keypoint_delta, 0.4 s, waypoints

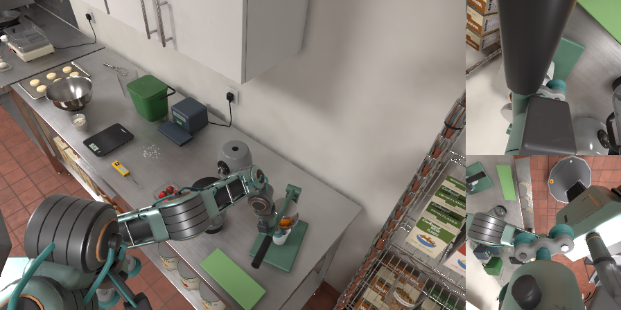R -169 476 205, -5 99 16, -49 12 -86, 40. L 128 970 587, 24 97 -7, -88 25 40, 40. Camera 1181, 0 71 70, 100 0 0

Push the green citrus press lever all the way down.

R503500499500501501500501501 L492500500503499503503498504
